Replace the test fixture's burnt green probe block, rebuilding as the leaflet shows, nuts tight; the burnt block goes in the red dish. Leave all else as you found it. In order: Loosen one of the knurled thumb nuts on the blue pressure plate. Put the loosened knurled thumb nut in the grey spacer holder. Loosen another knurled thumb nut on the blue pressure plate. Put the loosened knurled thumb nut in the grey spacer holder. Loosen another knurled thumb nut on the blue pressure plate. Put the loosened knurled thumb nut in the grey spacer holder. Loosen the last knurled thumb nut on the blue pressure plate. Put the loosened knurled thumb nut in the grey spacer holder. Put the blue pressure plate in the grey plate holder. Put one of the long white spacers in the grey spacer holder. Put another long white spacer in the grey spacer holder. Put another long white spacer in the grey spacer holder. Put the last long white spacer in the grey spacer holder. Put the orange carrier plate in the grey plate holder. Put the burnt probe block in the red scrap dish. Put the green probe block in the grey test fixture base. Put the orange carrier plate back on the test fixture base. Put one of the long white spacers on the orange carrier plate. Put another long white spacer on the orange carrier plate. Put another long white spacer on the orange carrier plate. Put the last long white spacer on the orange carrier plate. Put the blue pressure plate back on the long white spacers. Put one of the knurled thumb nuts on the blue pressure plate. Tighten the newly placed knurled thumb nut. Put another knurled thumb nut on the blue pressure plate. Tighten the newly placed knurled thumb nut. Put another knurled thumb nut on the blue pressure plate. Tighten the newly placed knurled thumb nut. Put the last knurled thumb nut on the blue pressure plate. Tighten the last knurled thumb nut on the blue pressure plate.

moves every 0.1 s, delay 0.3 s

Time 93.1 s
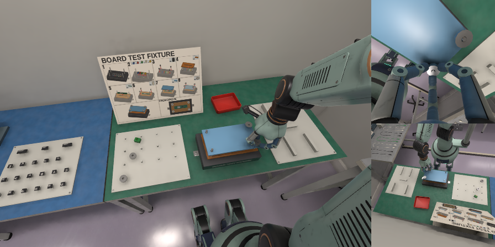C556 R565633316500600500592500540020t500482645i515510645m484508645e548509258 E490556

R499499500500441501500
R499500500500441501500
R499500500500440500500
R499500500500440500500
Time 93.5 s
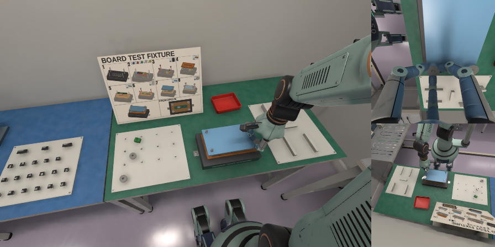C556 R565633316500600500515500599020t500482645i516510645m485508645e548509257 E490556

R499500500500440500500
R499500499499440501500m526490484
R500500499499441500500
R500500499500440500500
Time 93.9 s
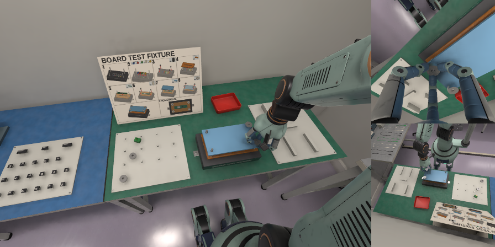C556 R565633316500600500432500573020t500482645i516510645m485508645e548509257 E490556

R500500499500441501500
R500500499500441501500
R500500499500440500500
R501500499500445500500
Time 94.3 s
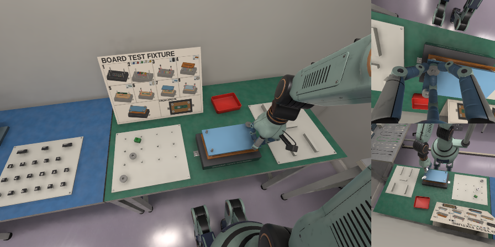C556 R565633316500600500400500504020t500482645i516509646m485508645e548509257 E490556

R501500499500465500500
R501500500500487500500t500518491i476483483m526490484
hold
hold
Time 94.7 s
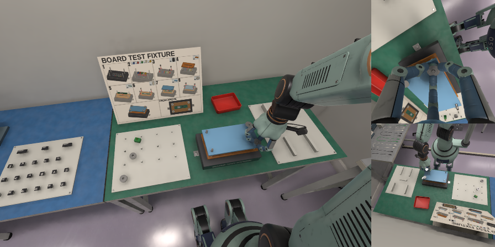C556 R565633316500600500437500422020t500482645i516510646m485509645e548509257 E490556

R501500499500502500500t500514494i481486488m520492489
R501500499500504500500t500505498i493495497m507497497
R501500500500512500500t500499500i501501500m499500500
R501500500500523499500t500497500i502502500m497501500
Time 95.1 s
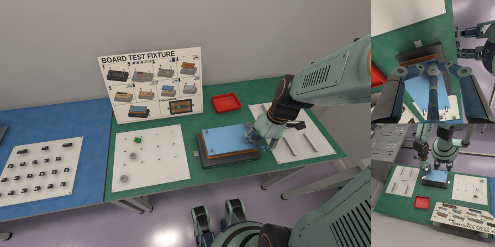C556 R565633316500600500442500419020t500482645i516509646m485509645e548509257 E490556

R501500499500539499500t500496500i503502500m496502500
R501500499500552500500
R500500500500557500500
R500500501500557500500i501501500m499501500
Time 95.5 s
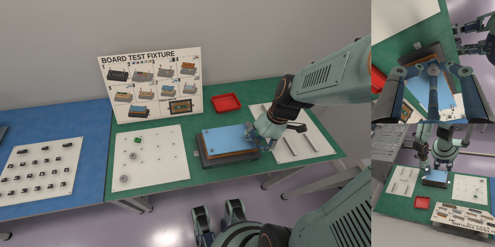C556 R565633316500600500423500436026t500479646i519511646m483510646e548509257 E490556

R500500500500556499500t500499500i501501500m499501500
R500500500500558499500t500498500i501501500m498501500
R500500500500557500500i502501500
R500500500500557500500
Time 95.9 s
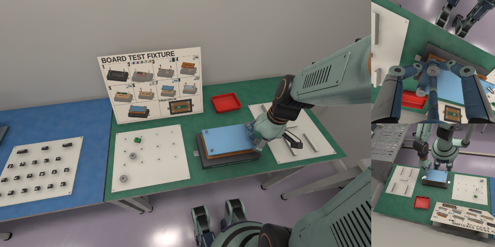C556 R565633316500600500401500515030t500477646i520512646m480512646e548509257 E490556

R500500500500556500500m499500501
R500500500500556500500t500499501m499500501
R500500500500557500500
R500500500500558500500
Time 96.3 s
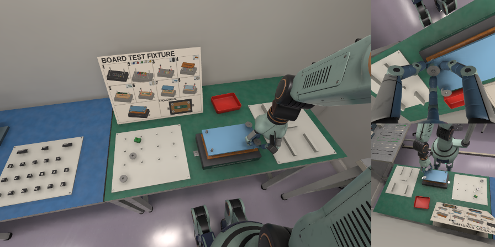C556 R565633316500600500448500585034t500475646i522513646m479513646e548509257 E490556

R500500500500557500500
R500500500500556500500
R500500500500556499500
R500500500500556499500
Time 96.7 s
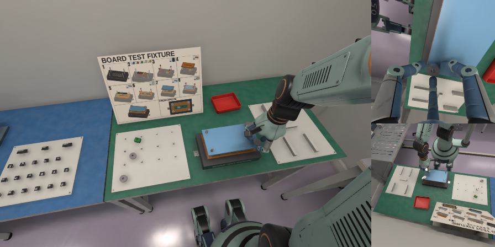C556 R565633316500600500531500595036t500474647i522513646m478513647e548509257 E490556

R500500500500556500500
R500500500500557500500
R500500500500557500500
R500500500500557500500
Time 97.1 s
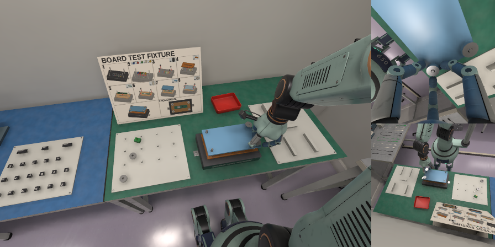C556 R565633316500600500592500539036t500474647i522513646m478513647e548509257 E490556

R500500500500556499500
R500500500500556499500
R500500500500558500500
R500500500500554500500
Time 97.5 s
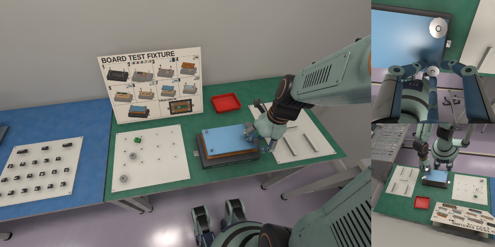C556 R565633316500600500590500455036t500474647i522513646m478513647e548509257 E490556

R500500500500533499500
hold
R500500500500502500500
hold
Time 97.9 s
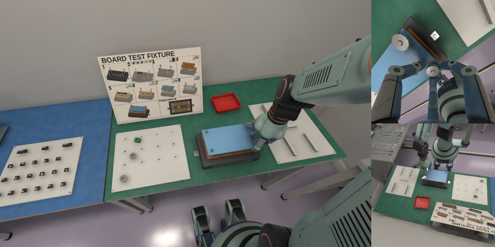C556 R565633316500600500536500407036t500474647i522513646m478513647e548509257 E490556

hold
Rt500506500i496498501m505497500
hold
Rt500506500i496498500m505497500
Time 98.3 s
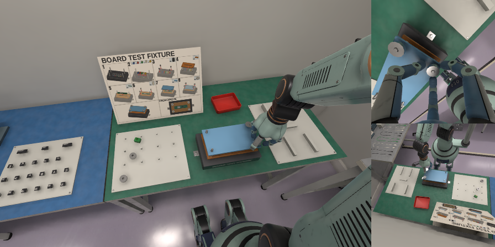C556 R565633316500600500526500404036t500474647i522513646m478513647e548509257 E490556

Rt500505500i495497500m502499500
Rt500504498i494496497m506497497
Rt500509495i488493494m513493493
R500500500500495500500t500510494i488493493m514492492
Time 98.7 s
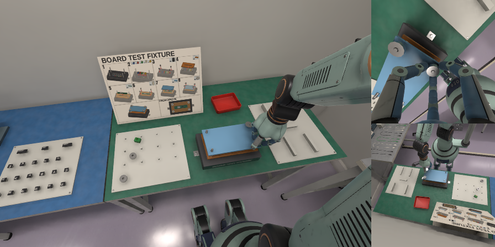C556 R565633316500600500527500404026t500480647i519511647m481511647e548509257 E490556

R500500500500475500500t500512494i486492492m516490491
R500500500500453500500t500514494i484490491m518489490
R500499500500442501500t500515493i484489490m519489489
R500499500500440501500t500517492i482487488m522488487
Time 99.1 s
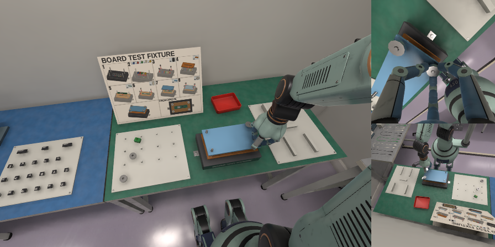C556 R565633316500600500541500409021t500482646i515510646m483510646e548509257 E490556

R500499500500441500500t500519490i479486486m524486485
R500499500500440500500t500520489i479486485m525486484
R500499500500441501500
R500499500500441501500
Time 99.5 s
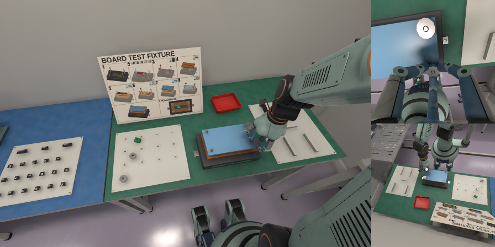C556 R565633316500600500593500464021t500482646i515510645m483509646e548509258 E490556

R500499500500441500500
R500499500500441500500
R500499500500441501500
R501499500500440501500
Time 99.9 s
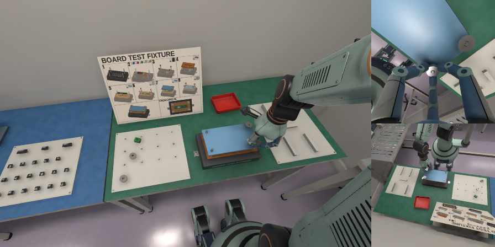C556 R565633316500600500580500560020t500482646i515510645m484509646e548509257 E490556

R501499500500440500500
R500499500500441500500i479485486m523485484
R500499500500441501500
R501499500500441501500
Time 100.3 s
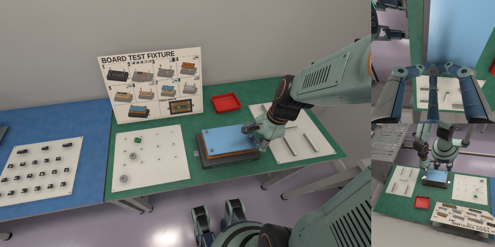C556 R565633316500600500503500600020t500482646i515509645m484510646e548509257 E490556

R501499500500440500500
R500499500500441500500
R501499500500441500500
R501499500500440500500
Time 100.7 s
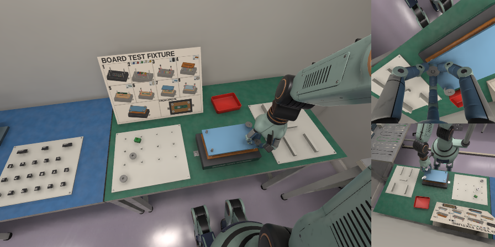C556 R565633316500600500432500573020t500482646i515509645m484510646e548509257 E490556

R500499500500441501500
R500499501500440501500
R500499501500441500500
R500499500500444500500
